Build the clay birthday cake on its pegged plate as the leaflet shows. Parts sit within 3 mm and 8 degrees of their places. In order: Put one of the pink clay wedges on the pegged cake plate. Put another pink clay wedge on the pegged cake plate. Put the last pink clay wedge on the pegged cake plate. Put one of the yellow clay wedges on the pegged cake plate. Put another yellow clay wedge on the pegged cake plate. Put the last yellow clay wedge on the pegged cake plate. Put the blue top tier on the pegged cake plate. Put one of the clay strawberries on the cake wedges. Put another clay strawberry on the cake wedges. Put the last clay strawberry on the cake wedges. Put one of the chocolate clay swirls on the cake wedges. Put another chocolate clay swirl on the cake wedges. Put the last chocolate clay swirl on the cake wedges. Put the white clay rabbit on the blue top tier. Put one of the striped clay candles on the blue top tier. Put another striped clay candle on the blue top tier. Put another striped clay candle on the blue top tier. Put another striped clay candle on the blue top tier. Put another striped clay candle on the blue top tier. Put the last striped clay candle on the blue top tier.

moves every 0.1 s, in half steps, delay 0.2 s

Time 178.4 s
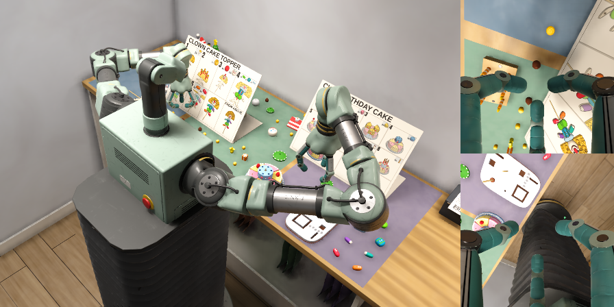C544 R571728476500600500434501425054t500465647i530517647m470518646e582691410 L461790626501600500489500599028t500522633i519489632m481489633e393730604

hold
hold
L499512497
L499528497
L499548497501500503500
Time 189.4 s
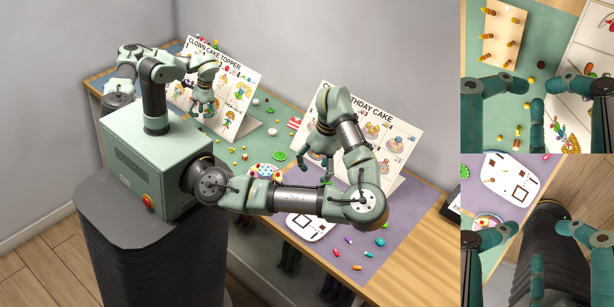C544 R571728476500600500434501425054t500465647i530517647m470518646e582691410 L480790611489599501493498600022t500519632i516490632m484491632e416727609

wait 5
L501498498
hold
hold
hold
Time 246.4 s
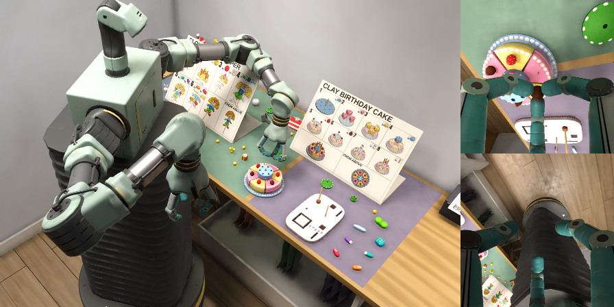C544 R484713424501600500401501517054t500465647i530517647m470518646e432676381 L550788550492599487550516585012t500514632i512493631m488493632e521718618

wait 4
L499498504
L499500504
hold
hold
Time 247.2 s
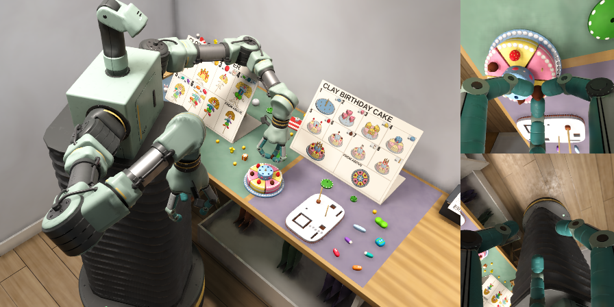C544 R484713424501600500401501517054t500465647i530517647m470518646e432676381 L549788549492599486550516585012t500515632i512493631m488494632e521718618

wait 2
Le503492497
Le508472494
Le511456493
Le514444490
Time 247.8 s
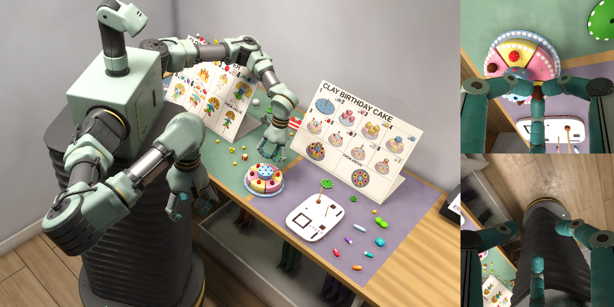C544 R484713424501600500401501517054t500465647i530517647m470518646e432676381 L549789549492599486550516585012t500515632i512493631m488494632e521717618

Le516440484
Le517436480
Le516438478
Re504498501 Le514438475
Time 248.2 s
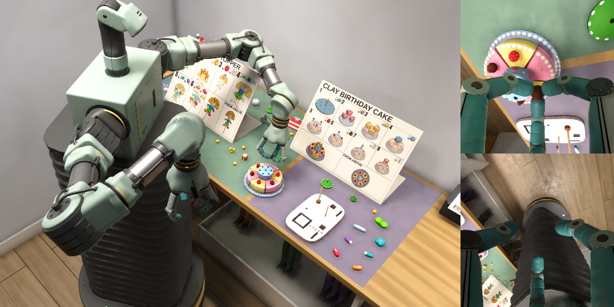C544 R484713424501600500401501517054t500465647i530517647m470518646e432676381 L549789549492599486550516585012t500515632i512493631m488494632e523708616

Lt500498500i497502498m504503497e513446475
L499496504
hold
hold
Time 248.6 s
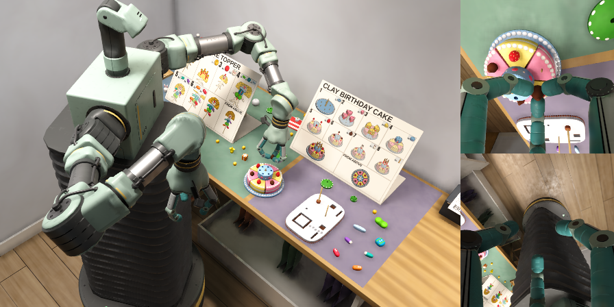C544 R484713424501600500401501517054t500465647i530517647m470518646e432676381 L549789549492599486550516585012t500515633i512494631m488494632e525700614

hold
hold
L499510502
L499524502501502498500
L499538502
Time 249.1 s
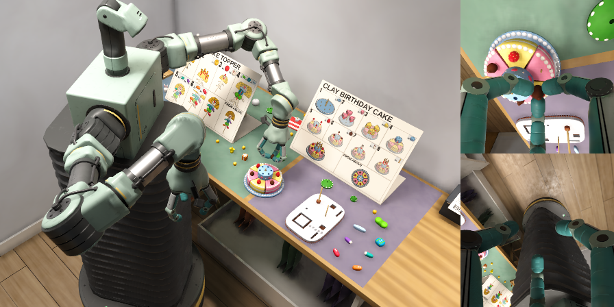C544 R484713424501600500401501517054t500465647i530517647m470518646e432676381 L550789549492599486550516585012t500515633i512494631m488494632e525699613

L497544501
L497544501
L497538501
L498532499
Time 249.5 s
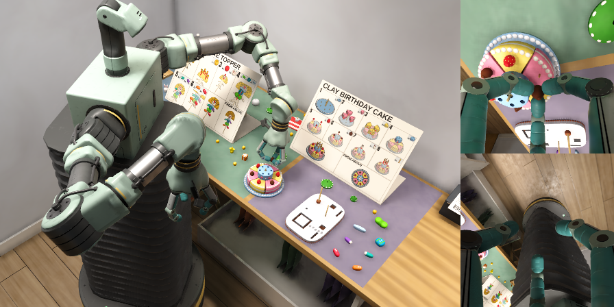C544 R484713424501600500401501517054t500465647i530517647m470518646e432676381 L550794549492599487551515585012t500515633i512494631m488494632e526703612

L498522499
L498514499
L497506501
hold
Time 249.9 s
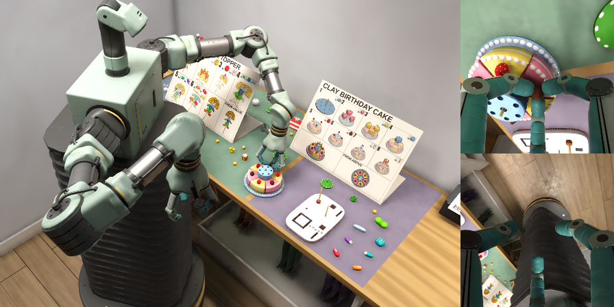C544 R484713424501600500401501517054t500465647i530517647m470518646e432676381 L550799549492599487551515585012t500515633i512494631m488494632e526706611

Lt500497498i498502499
hold
hold
L499496502t500499499i498501499m502501499
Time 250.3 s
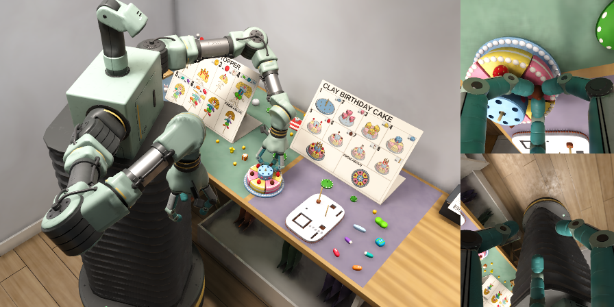C544 R484713424501600500401501517054t500465647i530517647m470518646e432676381 L550800549492599487551515585012t500515633i513494632m488494632e526706611

L499492502t500500501i499500500m500501500
L497490501t500502500i501499500m498499500
L497488501t500503500i502499500m497499500
L497490501t500504499i503498499m497498499
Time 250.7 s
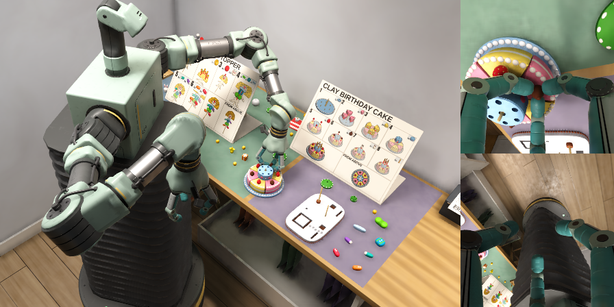C544 R484713424501600500401501517054t500465647i530517647m470518646e432676381 L550799549492599487551515585013t500516633i513494632m487494632e526706611

Lm497498500
Li502498500
Li501499501
Li501499501m499499500
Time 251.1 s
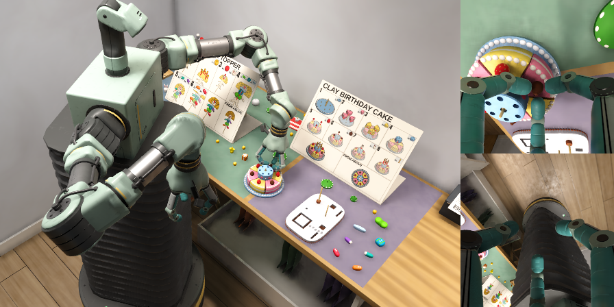C544 R484713424501600500401501517054t500465647i530517647m470518646e432676381 L550798549492599487551515585021t500520633i516492631m484492632e526705612

hold
L497494501
L497478501
L497460501
L498438499
L498428499e496452507
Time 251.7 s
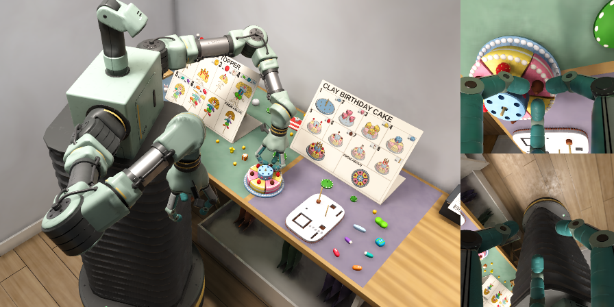C544 R484713424501600500401501517054t500465647i530517647m470518646e432676381 L550796549492599487551515585023t500520632i517491632m483491632e526704612

L497440501
hold
hold
hold
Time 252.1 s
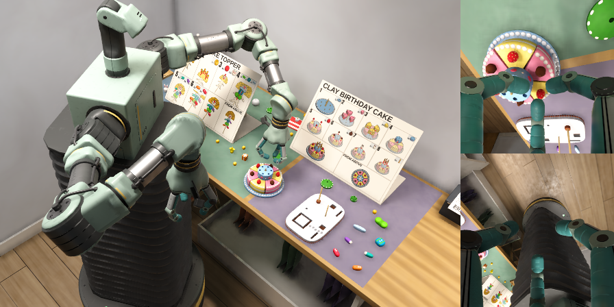C544 R483713424500600500401500517054t500465647i530517647m470518646e432676381 L550788549493599487551515585023t500520632i517491632m483491632e525698613

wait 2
Lt500502503i502498503m498498503
Lt500515511i514492511m487492511
Lt500537516i533481516m467481516
Lt500552511i546473511m454473511
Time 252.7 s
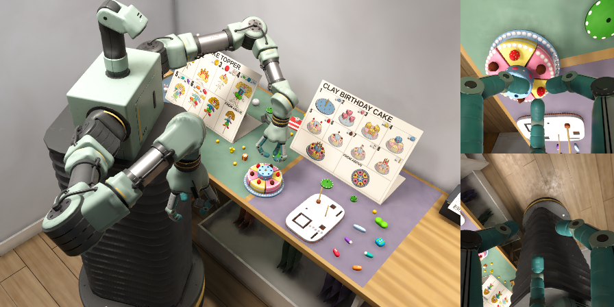C544 R484713424501600500401501517054t500465647i530517647m470518646e432676381 L550787549492599487551515585026t500522635i518490634m481490634e525697613

Lt500543502i540477502m460477502
Lt500525497m477486497
hold
Li503498499
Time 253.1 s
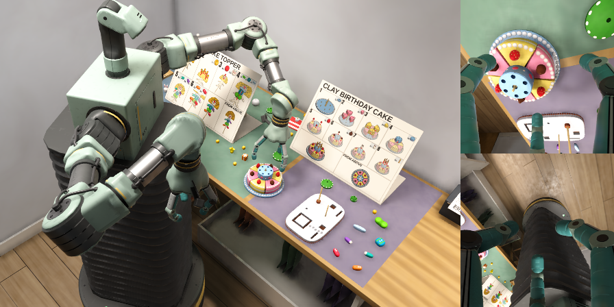C544 R484713424501600500401501517054t500465647i530517647m470518646e432676381 L550787549492599487551515585136t500576648i566462648m434462648e525697613

hold
L492496493500496500500t500488500i492504500m508505500
L481494481501488503500t500487500i489506500m511507500
L463492465501476503500t500489500i490506500m510506500
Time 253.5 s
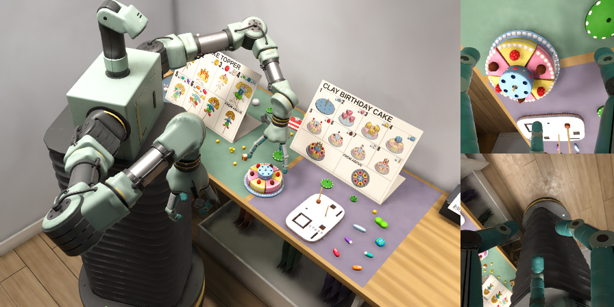C544 R484713424501600500401501517054t500465647i530517647m470518646e432676381 L550787549492599487551515585142t500581647i571459646m430459646e525697613

L447490449503464505500t500494500i490506500m510506500
L438488439503456505500t500495500i490506500m510506500
L435488434503452505500t500495500i490506500m510506500
L442488441503456505500t500494500i490506500m510506500
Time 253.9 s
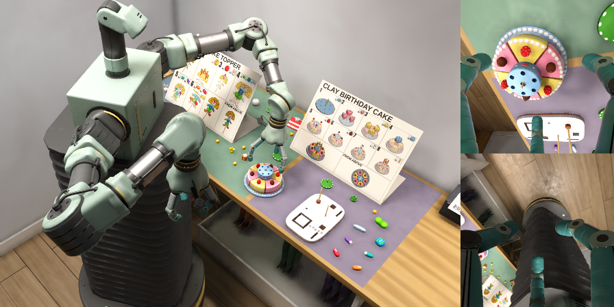C544 R484713424501600500401501517054t500465647i530517647m470518646e432676381 L545786544492599487540515590114t500566647i556467647m444468647e526697610

L449490450503464505500t500493500i490506500m510506500
L461492464501476504500t500492500i490506500m510506500
L475494479t500492500i490506500m510506500
Lt500491500i490506500m510506500
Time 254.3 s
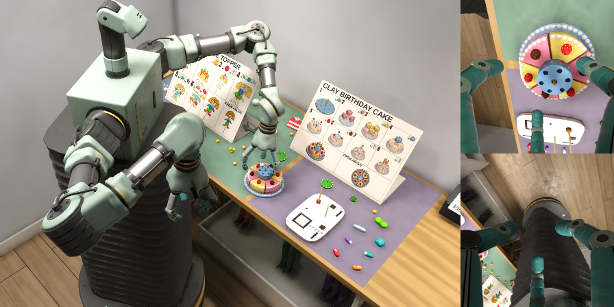C544 R484713424501600500401501517054t500465647i530517647m470518646e432676381 L536785535493599487519514597090t500558647i544475647m457475647e528698606

Lt500491500i489506500m511506500
Lt500490500i489506500m511506500
Lt500488500i489506500m511506500
Lt500487500i490506500m506504500
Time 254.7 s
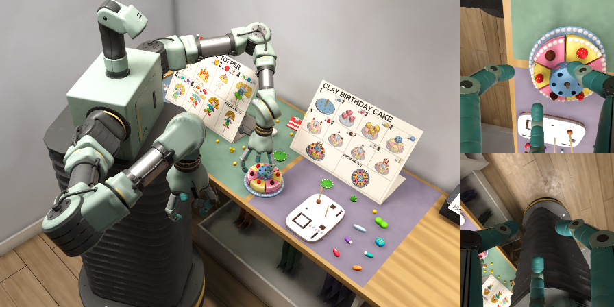C544 R484713424501600500401501517054t500465647i530517647m470518646e432676381 L534785533492599486515515598063t500547647i532482647m469482647e529698605

Lt500487500i495503500m505503500
Lt500486500i497502500m504502500 B500500504
Lt500495498i492504497m508505497 B499500512
Lt500497500i499501500m502501500 B497500523
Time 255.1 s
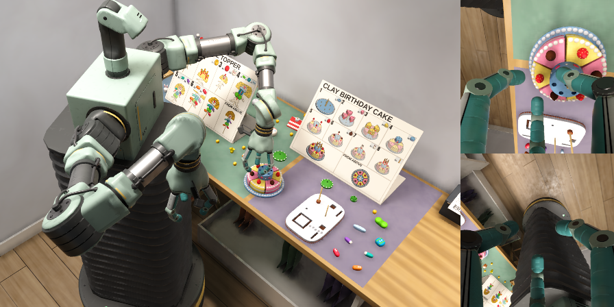C544 R484713424501600500401501517054t500465647i530517647m470518646e433676381 L534785533492599486515515598038t500531647i522488647m477487647e528698605

Lt500498500 B496501533
Lt500497500 B495501543
B495501551
Lt500499500 B494501560
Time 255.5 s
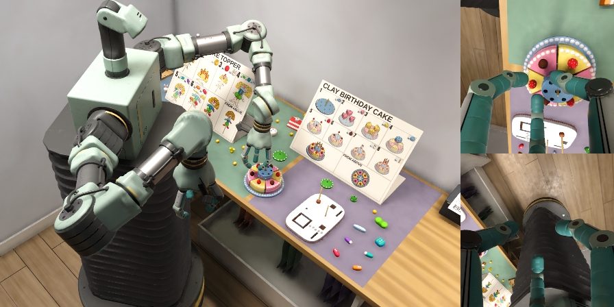C544 R489713429501600500401501510054t500465647i530517647m470518646e443676383 L532785541493599486508515599030t500525647i520489647m481489647e520698614

B493501567
B492501574
B491501579
B491501584
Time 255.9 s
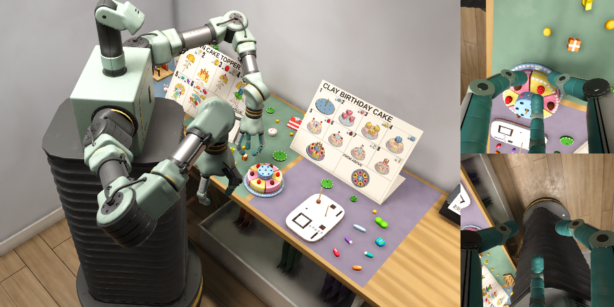C544 R502713443500600500400500493054t500465647i530517647m470518646e465676390 L525785561496599485491515599030t500524647i520489647m480489647e499698631

B490501587
B490501589
B490501589
B491501588
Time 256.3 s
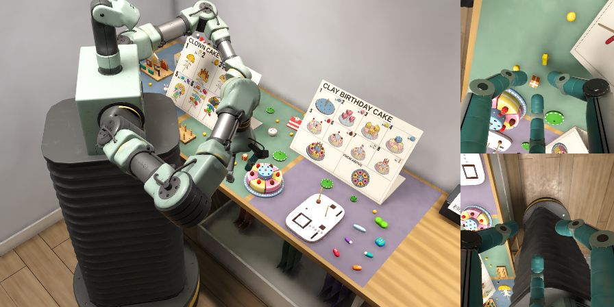C544 R514713465500600500404500470054t500465647i530517647m470518646e492676406 L510785585499599484469515594030t500523647i520489647m480489647e468698648

B491501586
B491501583
B491501579
B492501574
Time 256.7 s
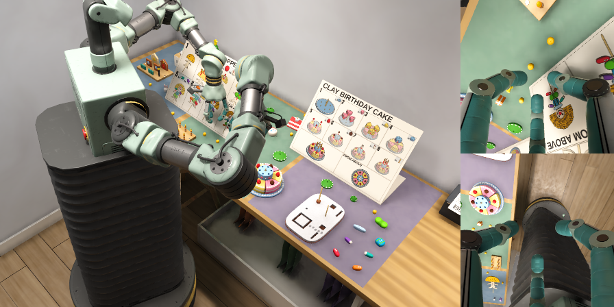C544 R522713490500600500414500448054t500465647i530517647m470518646e514676427 L489785606503599484447515584030t500523647i520489647m480489647e433698657

B493501567
B494501559
B494501551
B495501542
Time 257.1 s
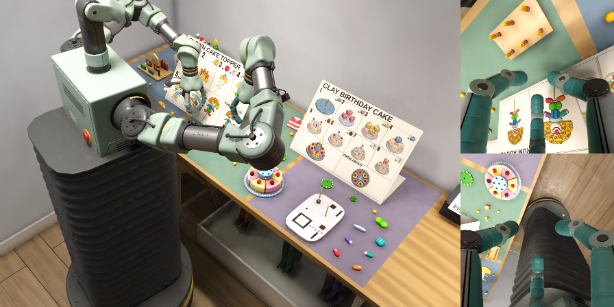C544 R523713512500600500426500432054t500465647i530517647m470518646e528676447 L468785618506599485432515571030t500523647i520489647m480489647e405698657

B496500533
B498500522
B499500512
hold
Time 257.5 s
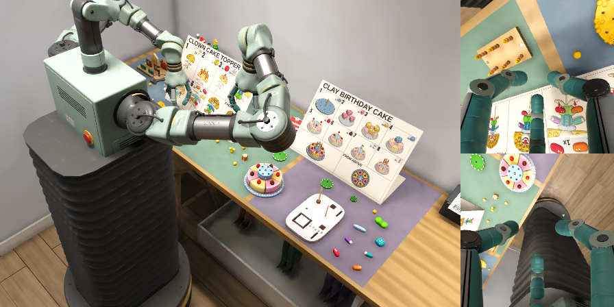C544 R522713524500600500434500424054t500465647i530517647m470518646e533676459 L455785624508599486424515563030t500523647i520489647m480489647e390698656

hold
hold
hold
L495498503
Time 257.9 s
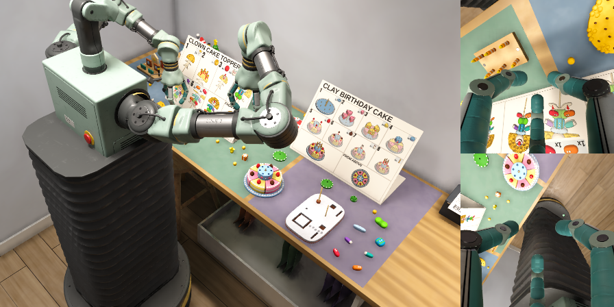C544 R522713526500600500435500424054t500465647i530517647m470518646e533676459 L454785624508599486423515562030t500523647i520489647m480489647e389698655

L486500518
L472500541
L453500571
L435494596
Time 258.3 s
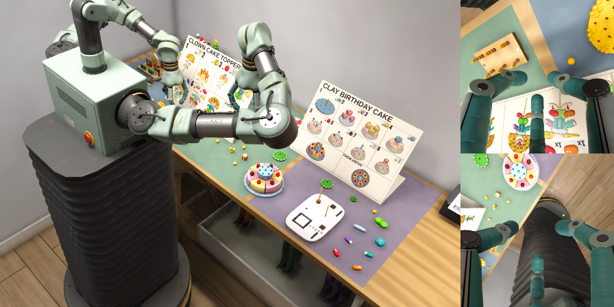C544 R522713525500600501435501424054t500465647i530517647m470518646e533676459 L454785625508599486423515562030t500523647i520489647m480489647e387698656

L416486620
L406476639
L403474653e404482498
L411478662500502500500
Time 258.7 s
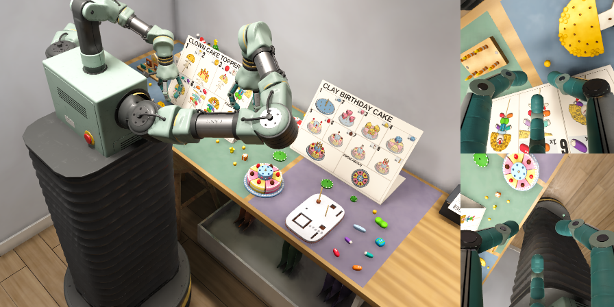C544 R522713525500600501435501424054t500465647i530517647m470518646e533676459 L445784639508599486423515562030t500523647i520489647m480489647e373697657

L430492662
L457506656
L490524633
L519538607
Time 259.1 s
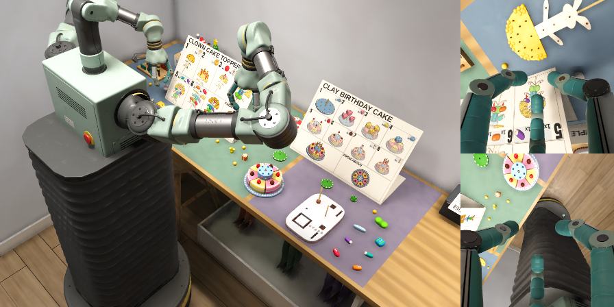C544 R522713525500600501435501424054t500465647i530517647m470518646e533676459 L432782663508599486424515563030t500523647i520489647m480489647e364696656

L537542573
L541538547
L532526523503500499500
hold
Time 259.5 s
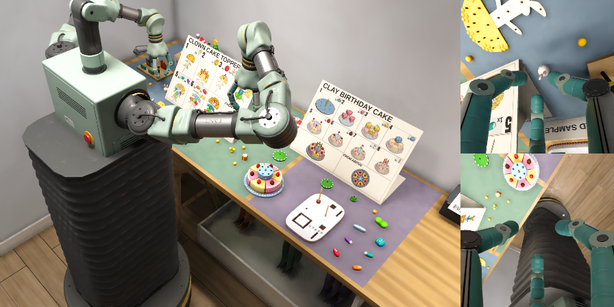C544 R522713526500600500435501424054t500465647i530517647m470518646e533676459 L434787679508599485424515563030t500523647i520489647m480489647e373701657

L508504503
hold
hold
hold
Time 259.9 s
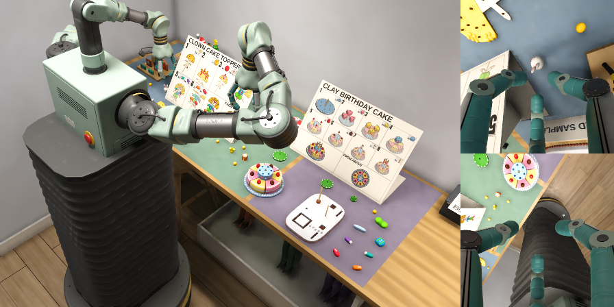C544 R522713525500600500435501424054t500465647i530517647m470518646e533676459 L437790681508599486424515563030t500523647i520489647m480489647e376703657

L500512494t500503500i502498500m497498500
L500526487
L499546483t500502500
L500560481503500499500
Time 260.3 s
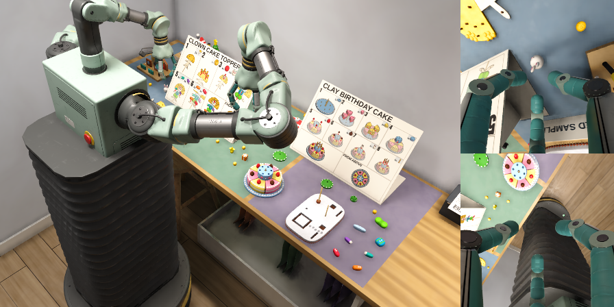C544 R522713525500600500435501424054t500465647i530517647m470518646e533676459 L437791681508599486424515563034t500526647i521487647m478488647e376704657

L499564485
L499562491
L497552495
L497540497500500500500
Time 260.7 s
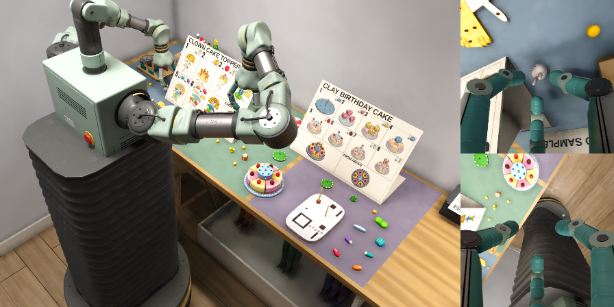C544 R522713525500600500435501424054t500465647i530517647m470518646e533676459 L438800679508599487424515563036t500526647i522487647m477487647e377709657

L499524497
L499512497
hold
hold
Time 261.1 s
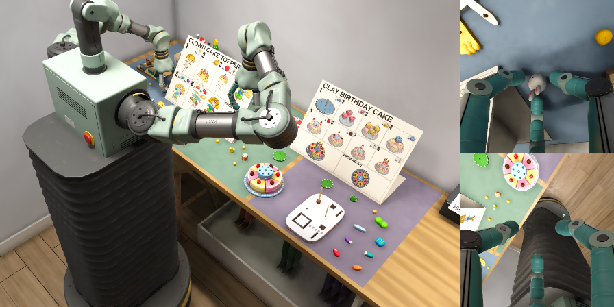C544 R522713525500600500435501424054t500465647i530517647m470518646e533676459 L438806679508599487424515563036t500526647i522487647m477487647e379713656

hold
Lt500495500i496503500m504502500
Li495503500m505503500
Lt500495500i495503500m505503500
Lt500495500i495503500m505503500
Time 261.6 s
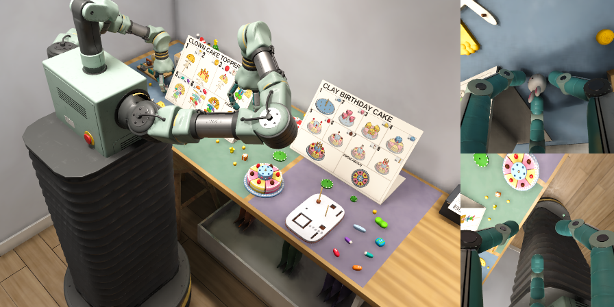C544 R522713525500600500435501424054t500465647i530517647m470518646e533676459 L438806679508599487424515563029t500522647i519489647m480488647e379713656

Lt500495500i495503500m505503500
Lt500495500i495503500m505503500
Lt500498499i497502498m503502498
Lt500495497i493504496m507504496
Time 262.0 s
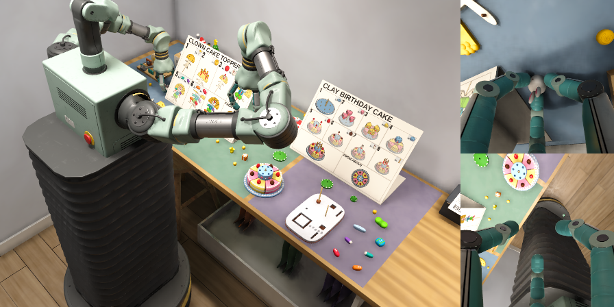C544 R522713525500600500435501424054t500465647i530517647m470518646e533676459 L438806679508599487424515563020t500518647i516491648m484491648e379713656

Lt500492495i489507493m511506493
Lt500491496i488507494m512507494
Lm511506494
Li489506494
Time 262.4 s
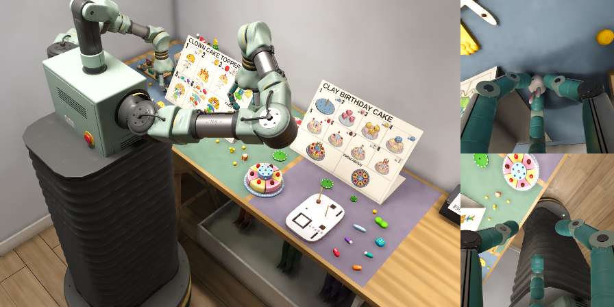C544 R522713525500600500435501424054t500465647i530517647m470518646e533676459 L438806679508599487424515563018t500518646i515492647m485491646e379713656

hold
L498494499
L498480499
L496460499
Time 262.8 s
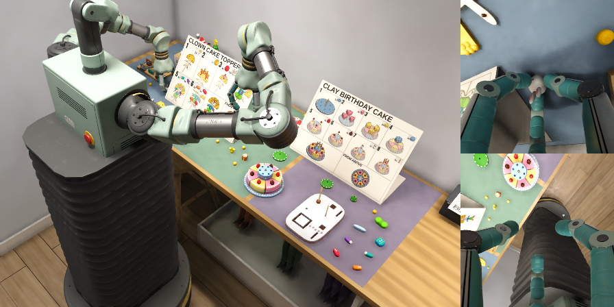C544 R522713525500600500435501424054t500465647i530517647m470518646e533676459 L438806679508599487424515563018t500518646i515492646m485492646e379713656

L491432495
L484406486
L464388463
L453380432
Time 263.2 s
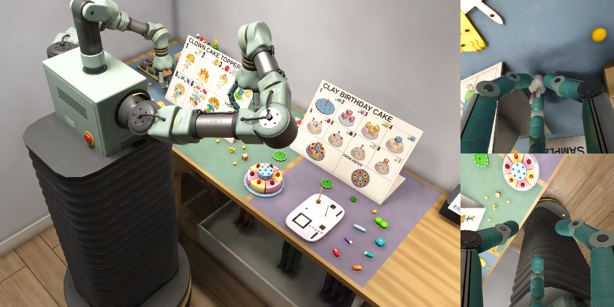C544 R522713526500600500435500424054t500465647i530517647m470518646e533676459 L437799679508599487424515563018t500518646i515492646m485492646e376708657

L459388394e420424495
L484402364500504500500e446432493
L520420342500514500500e497442495
L553438334499526502500
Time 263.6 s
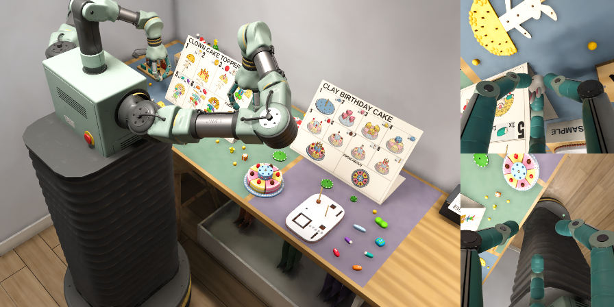C544 R522713525500600500435500424054t500465647i530517647m470518646e533676459 L432782667509599488424515563018t500518646i515492646m485492646e363696656

L577456332499538502500
L594468335499548502500
L605482341499554502500
L613492343500558500500
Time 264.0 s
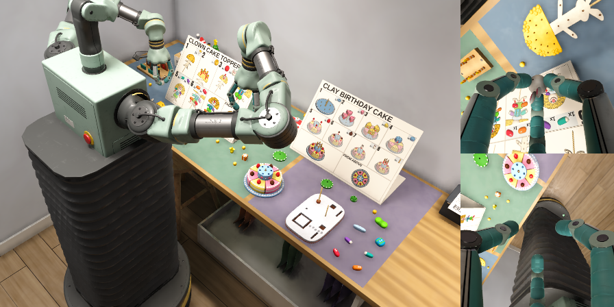C544 R522713525500600500435500424054t500465647i530517647m470518646e533676459 L441774642506599487435514574018t500518646i515492646m485492646e372690656

L617504349498560499500
L623512351498558499500e684506453
L627520357498554499500e684520441
L629526364498548499500e680526427
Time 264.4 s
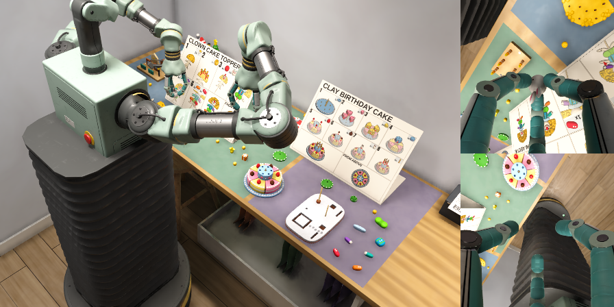C544 R522713525500600500435501424054t500465647i530517647m470518646e533676459 L458774620501599486459514590018t500518646i515492646m485491646e397690653

L624530372498536499500e660536422
L616528384e640536420
L605524400e619534421
L591518416499504497500
